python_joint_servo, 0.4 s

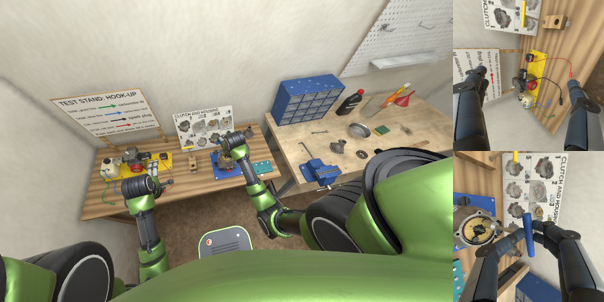R joints -14 3 110 0 -99 -1, 595 -89 1125, 78 21 -58, 56 16 81, 7, tips 0 -12 144, 12 12 146, -12 13 146. L joints 4 -18 136 0 -108 0, 447 247 1147, 76 5 -64, -64 -4 -76, 126, tips 0 75 145, 12 -74 147, -12 -74 147. Torso joints 842. Base. Head -12 58. Camera 100 -14 1834, 52 -11 -85, -21 -98 0
right.servo_j([-0.248, 0.060, 1.917, 0.001, -1.724, -0.020])
right.gripper.move(0.007)
right.move_thumb(0.000, -0.012, 0.144)
right.move_index(0.012, 0.012, 0.146)
right.move_middle(-0.012, 0.013, 0.146)
left.servo_j([0.074, -0.310, 2.377, 0.002, -1.893, -0.005])
left.gripper.move(0.126)
left.move_thumb(0.000, 0.075, 0.145)
left.move_index(0.012, -0.074, 0.147)
left.move_middle(-0.012, -0.074, 0.147)
torso.move(0.842)
base.move(0.000, 0.000, 0.000)
head.move(-0.208, 1.014)

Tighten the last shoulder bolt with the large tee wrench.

right.servo_j([-0.360, 0.058, 1.929, -0.119, -1.776, 0.285])
right.gripper.move(0.000)
right.move_thumb(0.000, 0.012, 0.131)
right.move_index(0.012, -0.008, 0.137)
right.move_middle(-0.012, -0.009, 0.135)
